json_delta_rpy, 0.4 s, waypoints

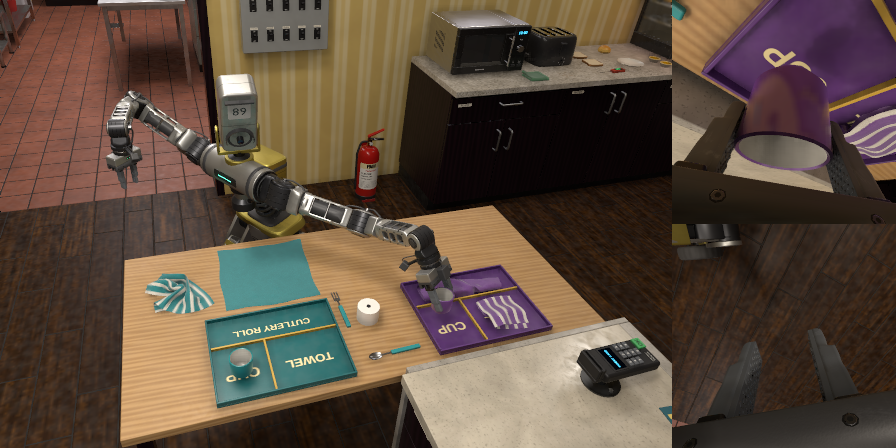R 345 -241 183, 0 0 -100, 99 16 0, 40. L 13 868 104, -1 53 -85, -100 -3 0, 63. Base. Camera 1103 1322 1178, -63 -51 -58, -65 76 4

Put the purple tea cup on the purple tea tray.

{"right": {"position": {"x": 0.0, "y": -0.1, "z": -0.1}}, "left": {"position": {"x": -9.9, "y": 10.7, "z": -2.1}, "rotation": {"roll": 0.3, "pitch": 0.1, "yaw": 1.3}, "grip": 0.53}, "base": {"forward": 0.1, "left": 0.0, "turn_left": 0.0}}
